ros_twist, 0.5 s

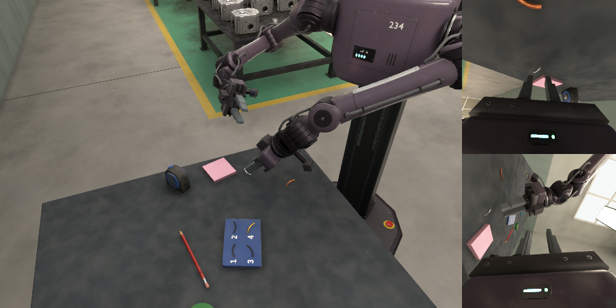R 446 -260 151, 63 78 0, -27 22 94, 30. L 512 -174 45, 7 -63 -78, 99 11 0, 24. Camera 1115 228 698, -60 -48 -64, -60 80 -4

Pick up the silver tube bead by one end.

right_twist: {linear: {x: 0.000, y: 0.000, z: 0.000}, angular: {x: 0.00, y: 0.00, z: 0.00}}
right_gripper: {position: 0.030}
left_twist: {linear: {x: 0.003, y: -0.017, z: -0.023}, angular: {x: 0.00, y: 0.00, z: 0.00}}
left_gripper: {position: 0.014}
